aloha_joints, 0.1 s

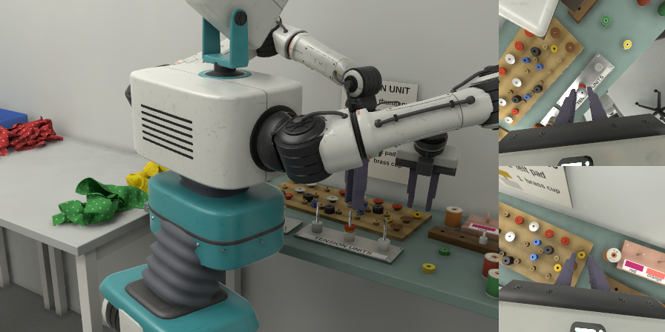R joints 115 45 -123 107 -85 51 -148, 518 -165 56, 29 23 -93, 47 -88 -7, 30. L joints 116 -10 -102 89 -63 75 -113, 322 -127 102, 0 0 -100, -45 -89 0, 28. Torso joints 317. Base. Camera -616 -873 585, 62 72 -33, 76 -65 0
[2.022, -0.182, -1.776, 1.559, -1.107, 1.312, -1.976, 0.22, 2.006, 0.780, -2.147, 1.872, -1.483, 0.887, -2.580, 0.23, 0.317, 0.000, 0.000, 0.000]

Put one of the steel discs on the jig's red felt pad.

[2.015, -0.180, -1.785, 1.583, -1.118, 1.295, -1.957, 0.17, 2.006, 0.779, -2.147, 1.872, -1.483, 0.887, -2.580, 0.23, 0.317, 0.000, 0.000, 0.000]
